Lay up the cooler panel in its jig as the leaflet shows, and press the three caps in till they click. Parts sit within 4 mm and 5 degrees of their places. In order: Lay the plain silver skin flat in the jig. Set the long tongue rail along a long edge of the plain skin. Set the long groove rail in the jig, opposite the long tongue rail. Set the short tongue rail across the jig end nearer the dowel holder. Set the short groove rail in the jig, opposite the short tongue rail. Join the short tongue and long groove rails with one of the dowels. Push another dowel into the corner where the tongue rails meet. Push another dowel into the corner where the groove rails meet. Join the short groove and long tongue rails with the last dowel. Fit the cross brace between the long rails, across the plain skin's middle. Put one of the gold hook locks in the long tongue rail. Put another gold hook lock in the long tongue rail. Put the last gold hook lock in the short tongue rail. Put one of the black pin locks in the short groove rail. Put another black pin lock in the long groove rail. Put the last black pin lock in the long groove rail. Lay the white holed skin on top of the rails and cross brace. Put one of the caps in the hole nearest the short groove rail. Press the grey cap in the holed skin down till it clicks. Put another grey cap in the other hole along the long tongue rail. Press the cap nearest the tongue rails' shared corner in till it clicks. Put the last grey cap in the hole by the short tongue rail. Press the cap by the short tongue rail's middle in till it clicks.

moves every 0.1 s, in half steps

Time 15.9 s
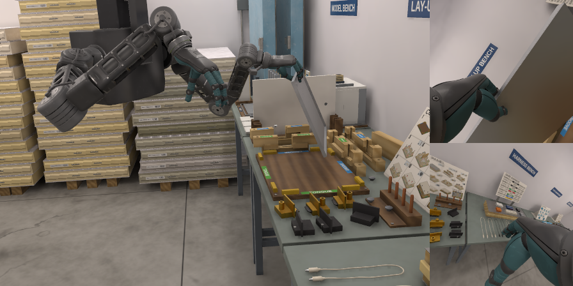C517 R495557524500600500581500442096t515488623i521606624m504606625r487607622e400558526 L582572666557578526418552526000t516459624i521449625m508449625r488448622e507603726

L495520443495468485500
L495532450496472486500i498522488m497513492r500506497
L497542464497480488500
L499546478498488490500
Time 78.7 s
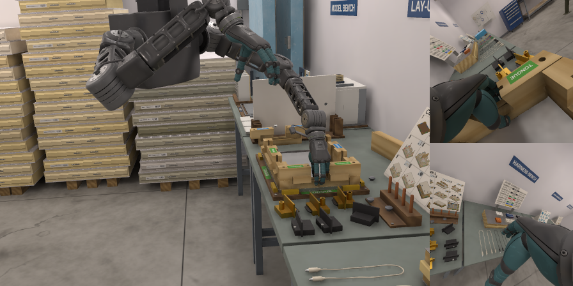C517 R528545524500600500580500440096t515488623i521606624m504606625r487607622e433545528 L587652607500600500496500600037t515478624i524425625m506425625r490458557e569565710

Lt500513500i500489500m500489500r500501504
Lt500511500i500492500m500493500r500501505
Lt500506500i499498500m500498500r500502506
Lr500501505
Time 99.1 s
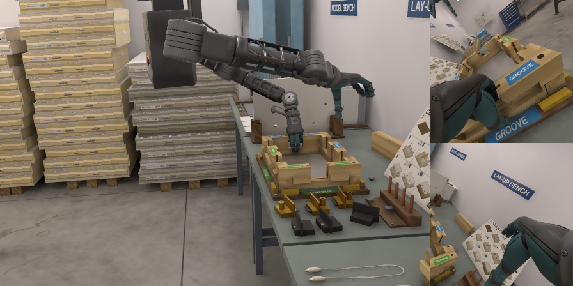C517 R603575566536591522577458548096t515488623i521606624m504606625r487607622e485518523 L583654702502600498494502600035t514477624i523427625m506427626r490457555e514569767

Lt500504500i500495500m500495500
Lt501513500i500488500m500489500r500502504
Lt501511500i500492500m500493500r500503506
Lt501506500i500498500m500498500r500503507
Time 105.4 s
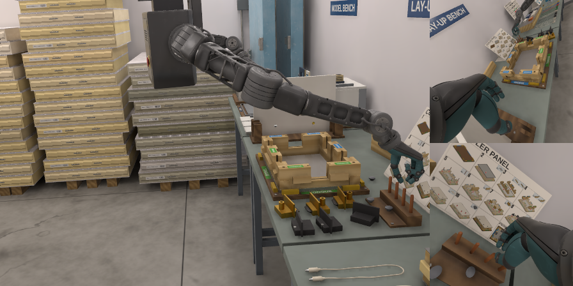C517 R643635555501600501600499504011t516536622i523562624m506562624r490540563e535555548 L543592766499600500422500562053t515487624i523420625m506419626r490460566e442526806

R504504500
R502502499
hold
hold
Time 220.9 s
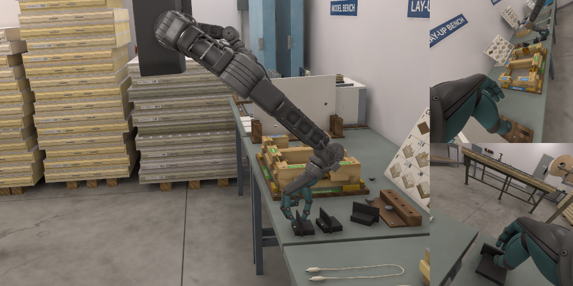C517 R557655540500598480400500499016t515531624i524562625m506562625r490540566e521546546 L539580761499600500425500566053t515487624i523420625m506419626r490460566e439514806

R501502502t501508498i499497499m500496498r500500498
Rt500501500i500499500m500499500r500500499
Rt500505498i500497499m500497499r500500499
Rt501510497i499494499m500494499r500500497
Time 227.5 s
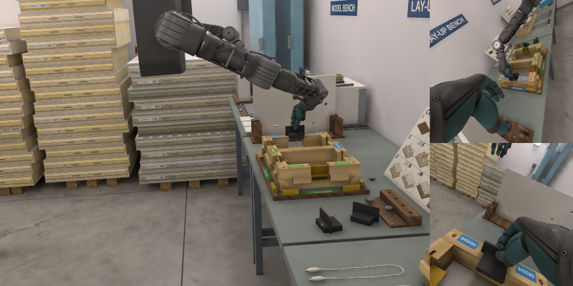C517 R584629702477597507492491599000t516540623i523555625m505555625r490543556e543554615 L539580761499600500425500566053t515487624i523420625m506419626r490460566e439514806

hold
hold
R500500500
hold
hold
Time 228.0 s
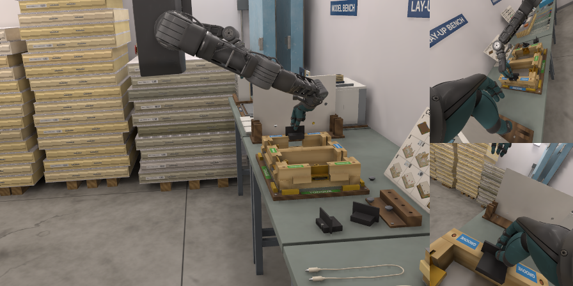C517 R584629702477597507492491599000t516540623i523555625m505555625r490543556e542554616 L539580761499600500425500566053t515487624i523420625m506419626r490460566e439514806

R500512500
R500524500
R500536500
R500542500
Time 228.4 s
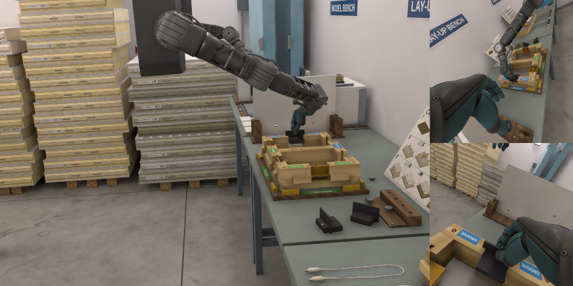C517 R585635702477597507492491599000t516540623i523555625m505555625r490543556e541556619 L539580761499600500425500566053t515487624i523420625m506419626r490460566e439514806

R499536498
R499524498
R502514499
R500508500t500514495i498491496m500491495
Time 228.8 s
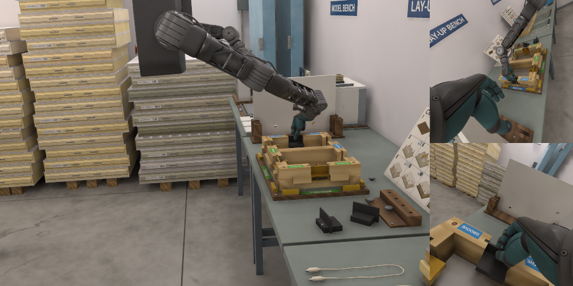C517 R584640702477597507492491599000t516540623i523555625m505555625r490543556e538557626 L539580761499600500425500566053t515487624i523420625m506419626r490460566e439514806

R500504500
Rt500511496i499493497m500493496
Rt500504498i500498499m500498499
Rt500499500i500501500m499501500
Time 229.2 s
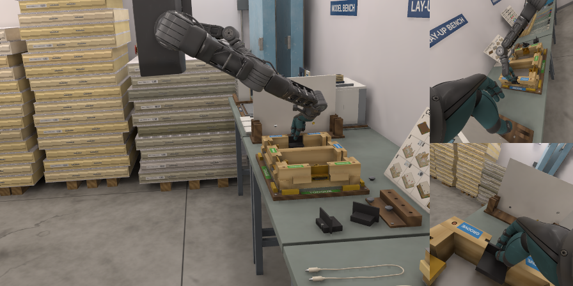C517 R584641702477597507492491599001t515539623i523556625m506555625r490543556e538557626 L539580761499600500425500566053t515487624i523420625m506419626r490460566e439514806

Rt500497500i500503500m499503500
Rt500495500i500505500m499505500
Rt500491500i500508500m500508500r500498504
Rt500493501i501506500m501506500r500499505
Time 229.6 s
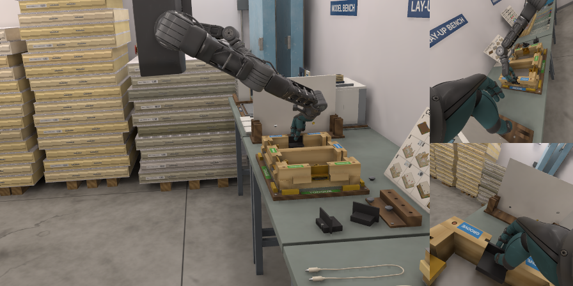C517 R584640702477597507492491599015t515532623i523563625m505562625r490542558e538557626 L539580761499600500425500566053t515487624i523420625m506419626r490460566e439514806

Rr500499505
Rr500499505
Rr500499505
Rr500499504
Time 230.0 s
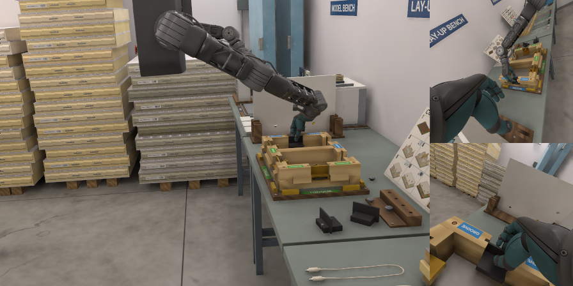C517 R584640702477597507492491599019t515530624i524565625m506564625r490541565e538557626 L539580761499600500425500566053t515487624i523420625m506419626r490460566e439514806

hold
hold
R500482500
R503462497t500498500i500502500m500502500
R508448474499504498500e528484415
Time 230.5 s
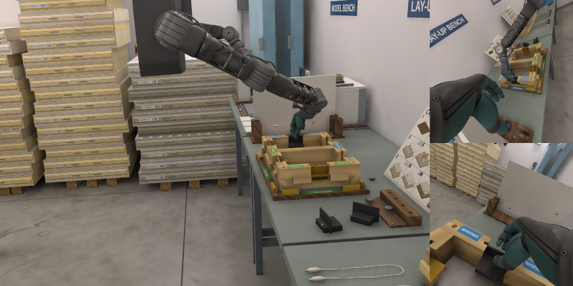C517 R584638702477597507492491599019t515530624i524565625m506564625r490540566e540557621 L539580761499600500425500566053t515487624i523420625m506419626r490460566e439514806

R510446452498508496500e530478390
R511464421498512495500e520482382
R515486404498514495500e505488388
R518500396495516493500e496490397
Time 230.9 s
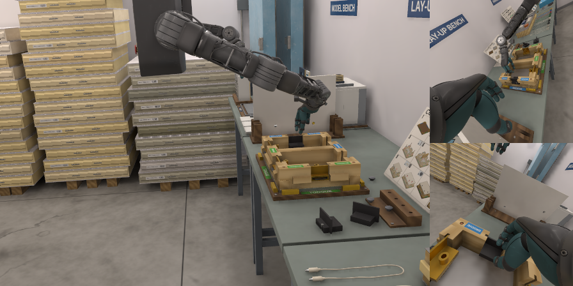C517 R588629686482598506500494600023t515528624i524567625m506566625r490540566e544553597 L539580761499600500425500566053t515487624i523420625m506419626r490460566e439514806

R518500398495516493500e490488404
R520500397497516493500e486486410
R519500395497516493500e483484416
R518500396497516493500e479484422
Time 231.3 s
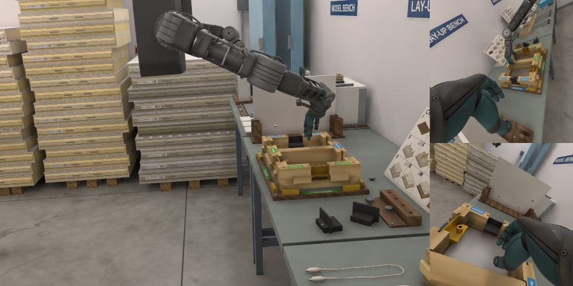C517 R592629664488599504513497599023t515528624i524567625m506566625r490540566e541550576 L539580761499600499425500566053t515487624i523420625m506419626r490460566e439514806

R518500398497514493500
R518500398495514493500
R520500397495516493500
R520500397495516493500
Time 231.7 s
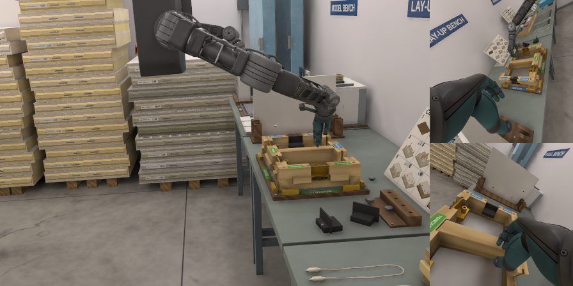C517 R596629641494600502524499597023t515528624i524567625m506566625r490540566e535547561 L539580761499600500425500566053t515487624i523420625m506419626r490460566e439514806

R520500397497516493500e470480446
R518500398497516493500e472478451
R520500397494516492500
R518502398494516492500
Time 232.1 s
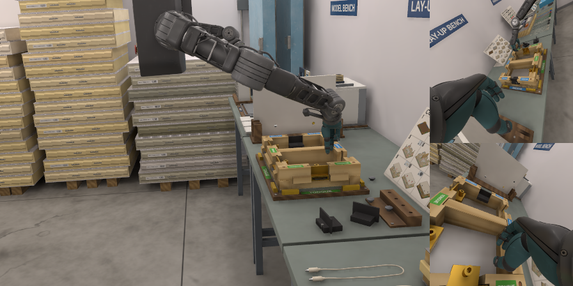C517 R601629619500600499535501593023t515528624i524567625m506566625r490540566e528542551 L539580761499600500425500566053t515487624i523420625m506419626r490460566e439514806

R518500398497516493500
R518500396497516493500
R519500395494516492500
R520500397494516492500e478486475
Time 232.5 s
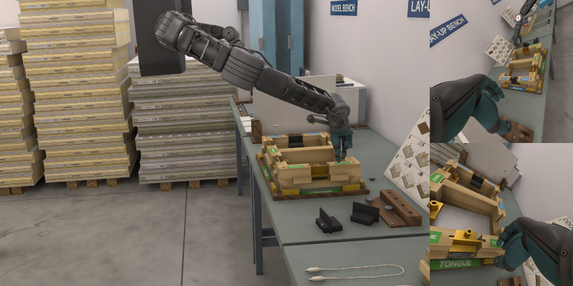C517 R605629596506600496547501588023t515528624i524567625m506566625r490540566e521541543 L539580761499600500425500566053t515487624i523420625m506419626r490460566e439514806

R520500397495516493500e480486478
R520500397497516493500e481492482
R518502398497516493500
R518502398494516492500
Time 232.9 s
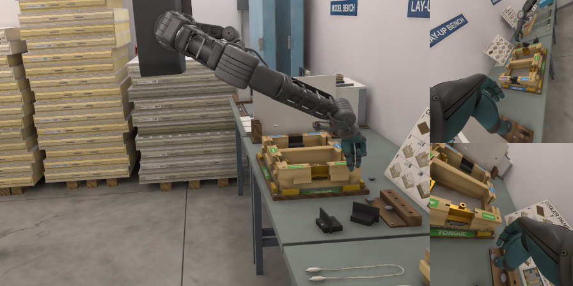C517 R610629573511599492557501582023t515528624i524567625m506566625r490540566e517539539 L539580761499600500425500566053t515487624i523420625m506419626r490460566e439514806

R518510402494514492500
R515528419497512493500
R511546441498510495500
R507558466497506497500
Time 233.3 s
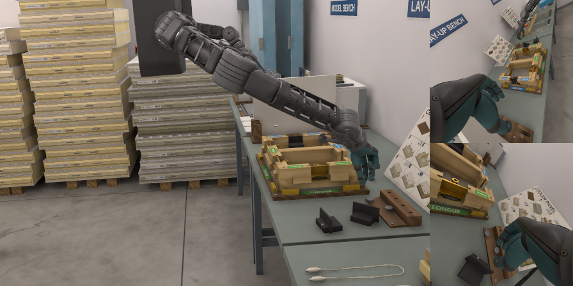C517 R613633557514598488564500577023t515528624i524567625m506566625r490540566e516543540 L539580761499600500425500566053t515487624i523420625m506419626r490460566e439514806

R504560485
R500552496
R499538498
R502522499
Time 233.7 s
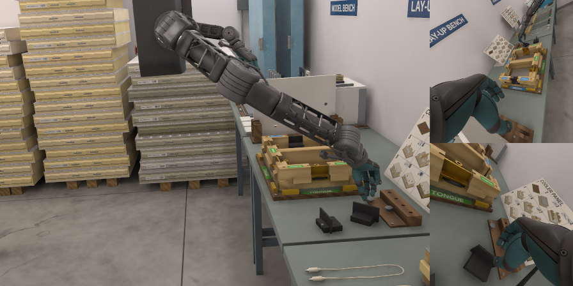C517 R614645553515598487565500576023t515528624i524567625m506566625r490540566e518550546 L539580761499600500425500566053t515487624i523420625m506419626r490460566e439514806

R500512500
R500506500
hold
hold
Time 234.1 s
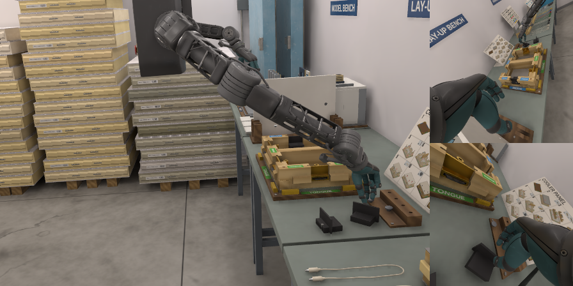C517 R614647553515598487565500576023t515528624i524567625m506566625r490540566e519552547 L539580761499600500425500566053t515487624i523420625m506419626r490460566e439514806

hold
hold
R501516502
R503532501
R502534504
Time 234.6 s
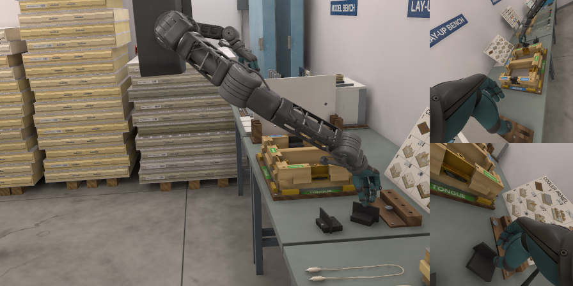C517 R614651553515598487565500576023t515528624i524567625m506566625r490540566e520554550 L539580761499600500425500566053t515487624i523420625m506419626r490460566e439514806

R500526500t500504500i500496500m500496500
R499516498
R500510500
R501506502i499500500m501500500
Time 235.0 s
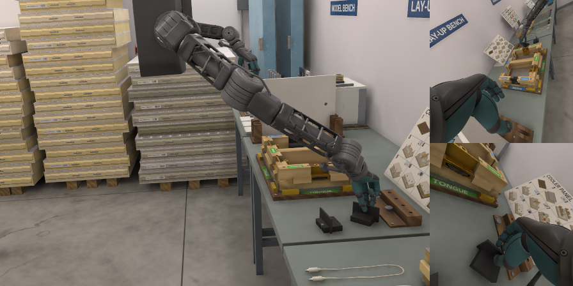C517 R614655554515598487565500576016t515531624i524563625m506562625r490540566e521557553 L539580761499600500425500566053t515487624i523420625m506419626r490460566e439514806

Rt500508498i499497499m500497499r500500498
Rt500502500i500499500m500499500r500499500
Rt501507498i500496499m500497499r500500498
Rt501511497i499494499m500494498r500500497
